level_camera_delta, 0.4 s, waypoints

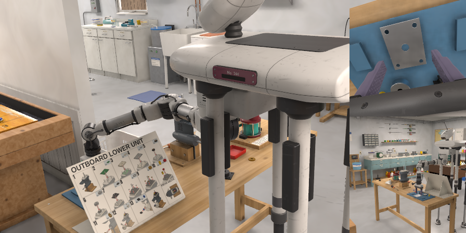R -404 815 1559, -1 100 0, 72 1 69, 80. Base. Camera 858, -2 33 94, 100 7 0

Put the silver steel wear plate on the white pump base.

R500516499 B500500500
